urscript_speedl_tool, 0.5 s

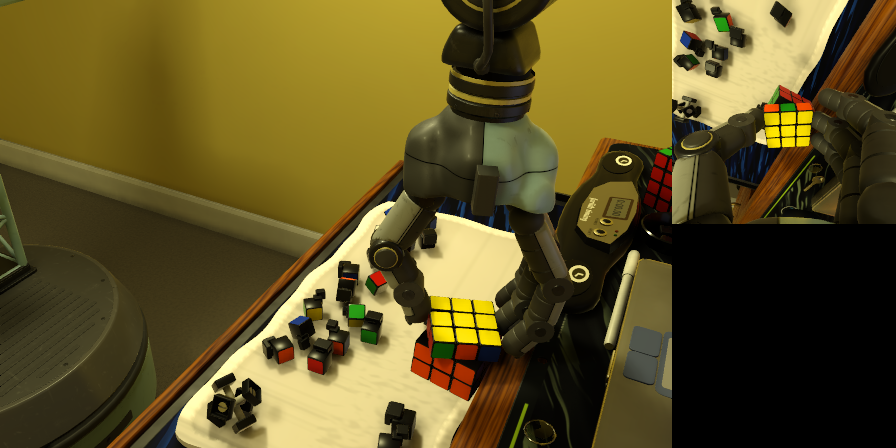R 102 364 448, -4 100 -5, 99 3 -12, 51, tips 0 -33 176, 30 47 178, 0 41 180, -30 47 178. Camera 487, 0 53 85, 100 0 0

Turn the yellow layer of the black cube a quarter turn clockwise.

speedl(in_tool([0.004, 0.009, 0.000, 0.04, -0.02, 0.56]), a=5)
rq_move(195)
set_thumb([0.000, 0.000, 0.000])
set_index([0.000, 0.000, 0.000])
set_middle([0.000, 0.000, 0.000])
set_ring([0.000, 0.000, 0.000])
